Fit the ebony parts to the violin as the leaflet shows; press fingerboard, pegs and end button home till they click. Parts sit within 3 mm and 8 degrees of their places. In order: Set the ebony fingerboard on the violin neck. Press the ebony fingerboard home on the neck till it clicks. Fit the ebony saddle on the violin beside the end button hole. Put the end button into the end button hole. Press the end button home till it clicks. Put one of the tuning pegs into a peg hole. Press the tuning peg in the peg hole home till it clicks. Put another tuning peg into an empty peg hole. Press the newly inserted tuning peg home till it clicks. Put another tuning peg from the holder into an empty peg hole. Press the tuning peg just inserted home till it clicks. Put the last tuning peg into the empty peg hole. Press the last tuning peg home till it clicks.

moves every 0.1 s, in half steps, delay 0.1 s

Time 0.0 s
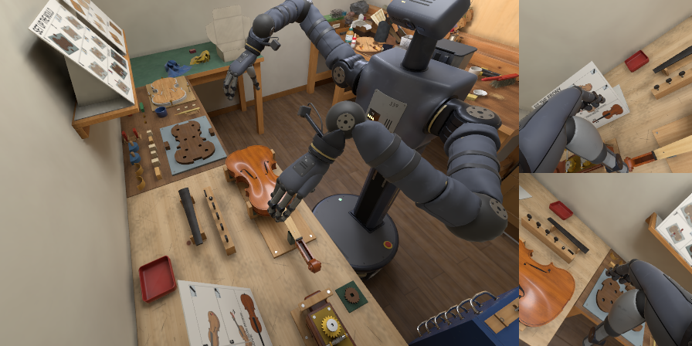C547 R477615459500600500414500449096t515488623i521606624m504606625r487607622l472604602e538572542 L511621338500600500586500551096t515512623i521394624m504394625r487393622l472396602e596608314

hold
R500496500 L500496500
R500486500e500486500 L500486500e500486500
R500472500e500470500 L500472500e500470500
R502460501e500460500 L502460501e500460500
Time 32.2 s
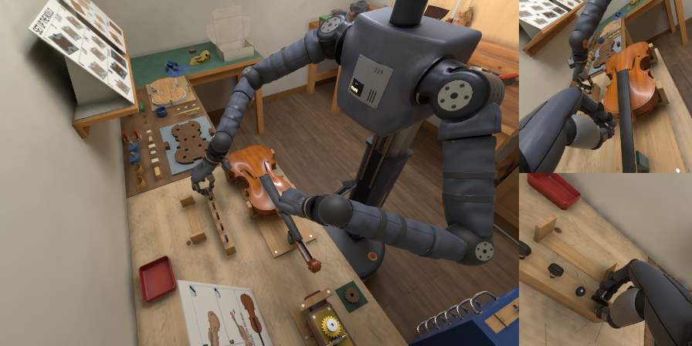C547 R434688402500600500409500459012t515532625i524559626m506560625r490540566l479539559e485615484 L514659356491598519569520430000t515458624i524450625m506450625r490459560l478460555e608636313

Rt500506500m500494500
Rm500494500
Rt500505498i499496498m500498499
Rt501509496i498494497m499498497r500500498l500501498
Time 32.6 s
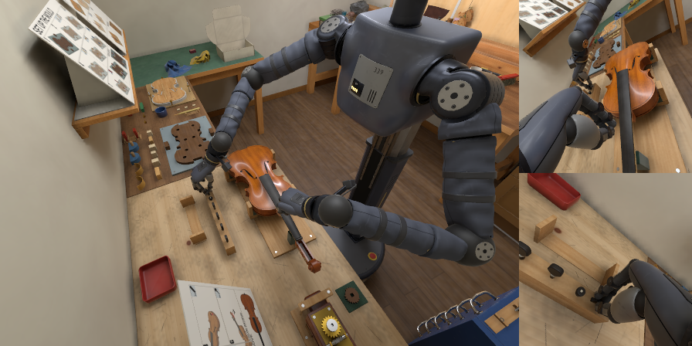C547 R434688402500600499409500459001t515537626i525552626m507554626r490540566l479539559e485615484 L514659356491598519569520430000t515458624i524450625m506450625r490459560l478460555e608636313

Ri498495498r500500497l501500497
Rt501511497i499494498m499495498
Rr500500497l501501498
Rr500500497l500500498
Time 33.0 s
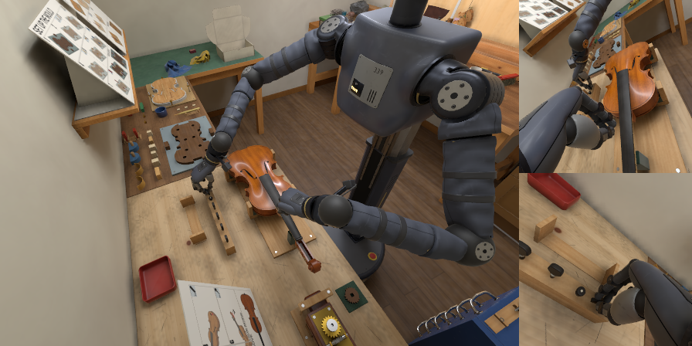C547 R434688402500600500409500459000t515538624i524551626m506555625r490540563l479539557e485615485 L514659356491598519569520430000t515458624i524450625m506450625r490459560l478460555e608636313

hold
Rm500496498r500500497l500500498
R500498500
R500494500
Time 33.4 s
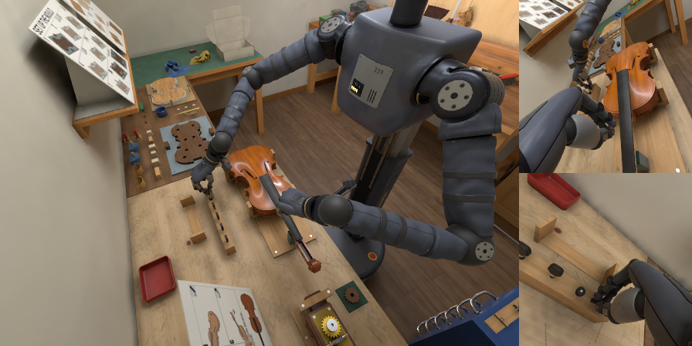C547 R434688402500600500409500459000t514537625i525551626m506554626r490540560l479539555e485615485 L514659356491598519569520430000t515458624i524450625m506450625r490459560l478460555e608636313

R500490500t502510497r500501499l500501498
R501490502t501506498i498498499
R500482500
R500476500r500501499
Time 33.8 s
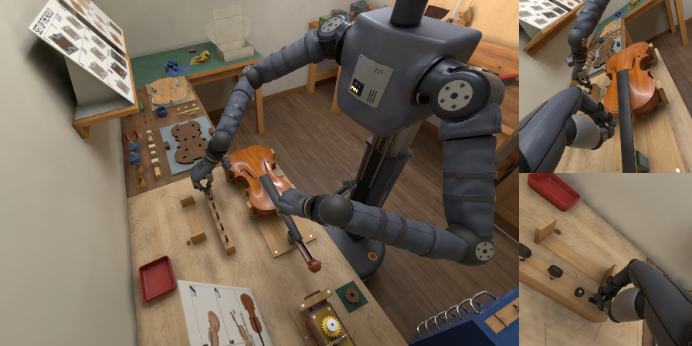C547 R435686402500600500409500459000t515542624i524549625m506552624r490541558l478541553e485614485 L514659356491598519569520430000t515458624i524450625m506450625r490459560l478460555e608636313

R501478498
R498484499r499501499
Rr499501499
R500498500
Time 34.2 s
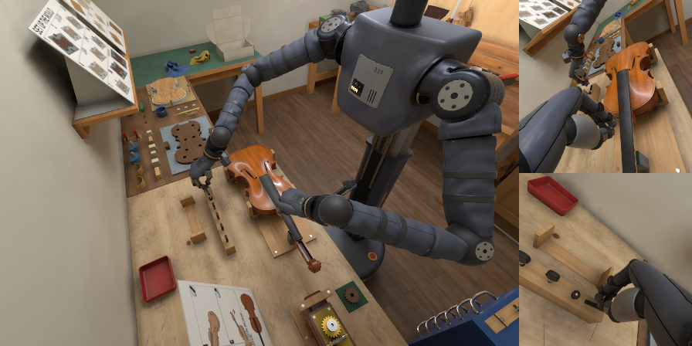C547 R435681402500600500409500459000t514542624i523550625m506552624r490542558l478541552e484612486 L514659356491598519569520430000t515458624i524450625m506450625r490459560l478460555e608636313

Rt501502499i500499499m500499500r500501500
Rr500500501l500500501
Ri500499500r500500502
R502502501500496500500t501499500i500502501m500503500l501499502
R502506501500494500500t501492501i501509501m500509501r500500502l501498503
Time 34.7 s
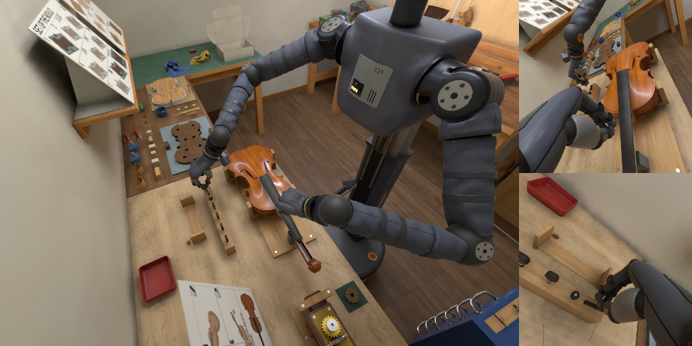C547 R435681402500600500409500459000t514542624i524550625m506552625r490542559l478541553e484612486 L514659356491598519569520430000t515458624i524450625m506450625r490459560l478460555e608636313

R501508502500492500500t501487501i501514501m500513501r500497504l501498504
R501510502500490500500i500514500r500498504l501498503
R502512501500490500500i499508499m500506500r500498504l500500502
R502514501500492500500i499503499r500500502l500500502
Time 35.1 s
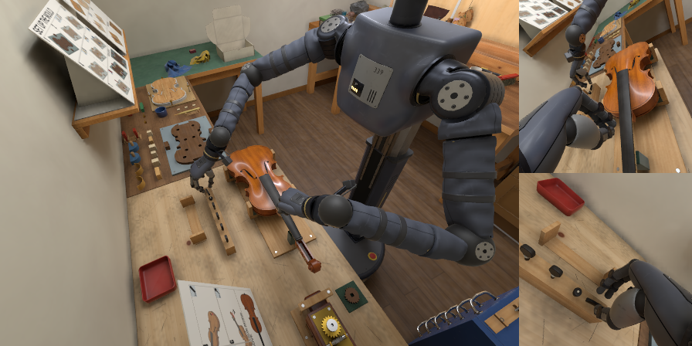C547 R435683402500600500412500453019t515530625i524564626m506564626r490540563l479538557e484612487 L514659356491598519569520430000t515458624i524450625m506450625r490459560l478460555e608636313

R502516501500494500500r500500502
R502518501
R502516501r500500502l500501501
R500512500
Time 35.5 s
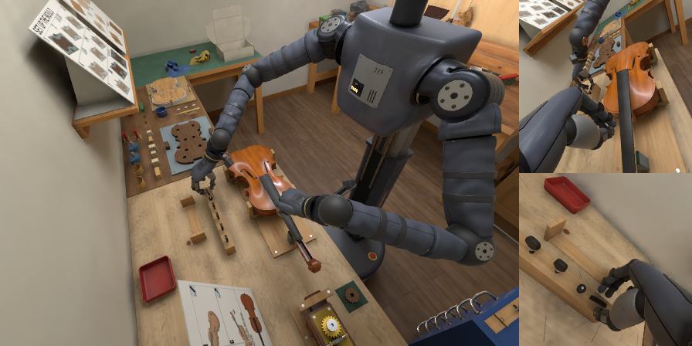C547 R435686402500600500414500449021t516529625i524565625m506566625r490540565l479538558e485614487 L514659356491598519569520430000t515458624i524450625m506450625r490459560l478460555e608636313

R500506500
hold
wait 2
Rt500505500i500496500m500495500
hold
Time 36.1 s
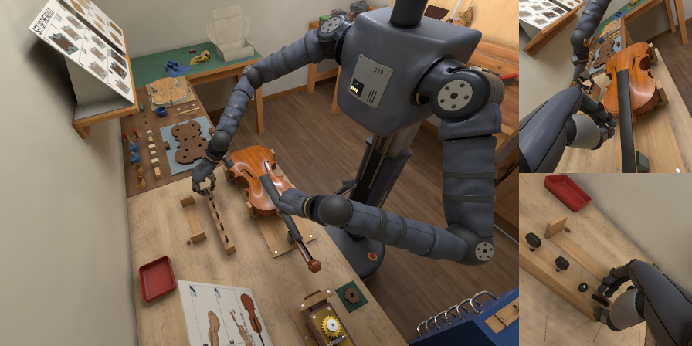C547 R435688402500600500414500449022t515529625i524565625m506566625r490540566l478539559e485614486 L514659356491598519569520430000t515458624i524450625m506450625r490459560l478460555e608636313

Rt499505500i500496500m500495500
Rt499505500i500496500m500494500
Rt500505500i500496500m500495500
Rt500505500i500496500m500494500
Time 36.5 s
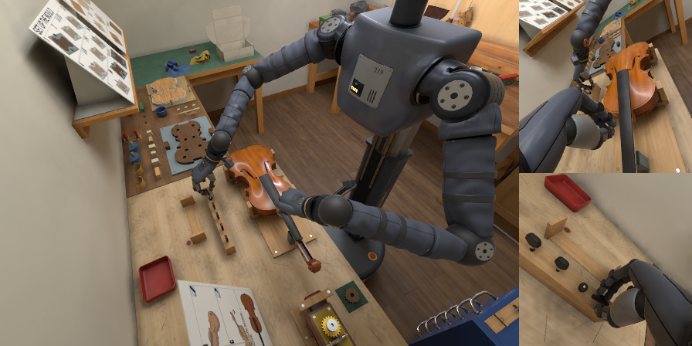C547 R435688402500600500414500449011t515534625i524561625m506560626r490540566l478539559e485614486 L514659356491598519569520430000t515458624i524450625m506450625r490459560l478460555e608636313

Rt500505500i500495500m500494500
Rt500505500i500495500m500494500
Rt500502499i500498500m500498499
Rt500506498i499499499m500497498r500501499
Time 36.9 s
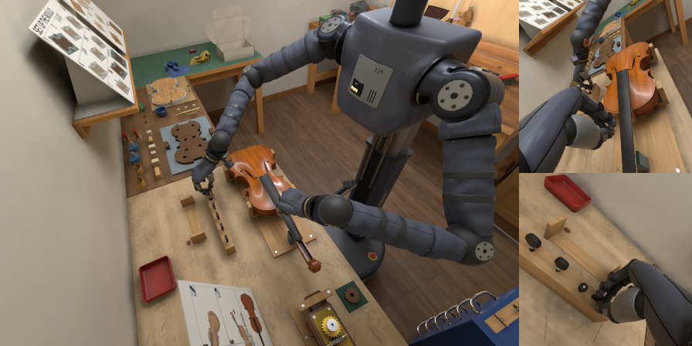C547 R435688402500600500414500449002t515538625i524556626m506554627r490540566l478539559e485614486 L514659356491598519569520430000t515458624i524450625m506450625r490459560l478460555e608636313

Rt501509496i499498498m500497497r500500497l501500497
hold
Rt501509497i500496499m500495498r500500497
Rt500508498r500500497l500500498
